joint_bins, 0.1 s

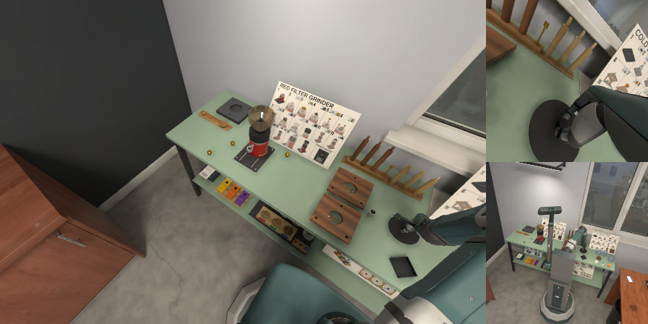R joints 19 57 103 -17 0, 610 -169 28, 0 0 -100, 95 -32 0, 7, tips 15 31 124, 15 62 125, 6 44 70. Torso joints 719. Base. Head 37 54. Camera -1 216 861, 47 35 -81, 60 -80 0

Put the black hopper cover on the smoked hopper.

128 128 128 128 128 0 128 128 128 128 128 128 128 128 128 128 128 128 128 128 128
